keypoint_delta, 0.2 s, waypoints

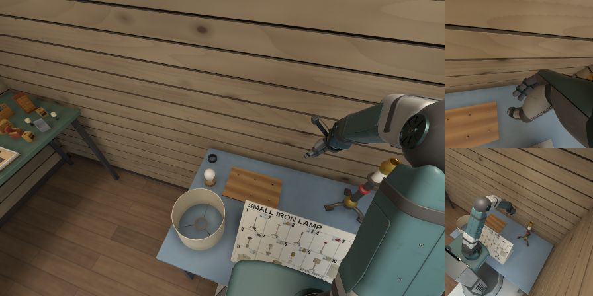R 337 632 484, -44 90 8, 79 34 51, 26, tips 15 26 124, 24 67 125, 6 67 125. Base. Camera 1693, 0 78 63, 100 0 0

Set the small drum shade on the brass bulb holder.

R452518504486491489491500492t500500500i500500500m500501500 B500500500
